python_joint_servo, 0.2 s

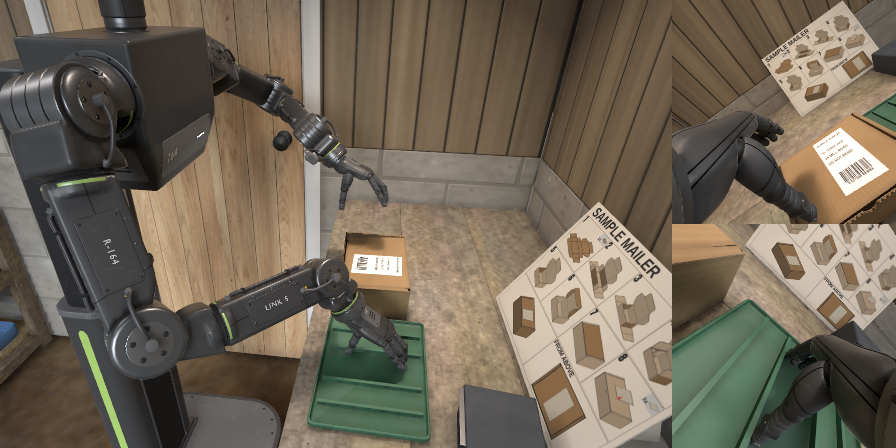R joints 15 20 -45 95 -5 -67 53, 485 -97 835, 1 0 -100, 100 -7 1, 81, tips 13 -11 103, 18 89 104, 4 90 105, -10 90 102, -24 88 86. L joints 29 66 -58 136 15 -60 77, 436 190 1012, 18 -18 -97, -98 2 -18, 81, tips 13 11 103, 18 -90 104, 3 -89 106, -11 -90 102, -23 -87 86. Torso joints 850. Base. Camera 465 -686 1440, -9 87 -48, 99 11 2
right.servo_j([0.256, 0.353, -0.785, 1.663, -0.087, -1.170, 0.933])
right.gripper.move(0.081)
right.move_thumb(0.013, -0.011, 0.103)
right.move_index(0.018, 0.089, 0.104)
right.move_middle(0.004, 0.090, 0.105)
right.move_ring(-0.010, 0.090, 0.102)
right.move_little(-0.024, 0.088, 0.086)
left.servo_j([0.512, 1.161, -1.004, 2.365, 0.265, -1.050, 1.340])
left.gripper.move(0.081)
left.move_thumb(0.013, 0.011, 0.103)
left.move_index(0.018, -0.090, 0.104)
left.move_middle(0.003, -0.089, 0.106)
left.move_ring(-0.011, -0.090, 0.102)
left.move_little(-0.023, -0.087, 0.086)
torso.move(0.850)
base.move(0.000, 0.000, 0.000)

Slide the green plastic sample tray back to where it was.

right.servo_j([0.236, 0.412, -0.754, 1.821, -0.056, -1.247, 0.914])
right.move_thumb(0.012, -0.011, 0.103)
right.move_index(0.018, 0.090, 0.104)
right.move_middle(0.004, 0.088, 0.106)
right.move_little(-0.023, 0.088, 0.085)
left.servo_j([0.511, 1.162, -1.004, 2.368, 0.263, -1.050, 1.342])
left.move_index(0.018, -0.090, 0.105)
left.move_middle(0.003, -0.090, 0.106)
left.move_ring(-0.010, -0.090, 0.102)
left.move_little(-0.023, -0.088, 0.086)
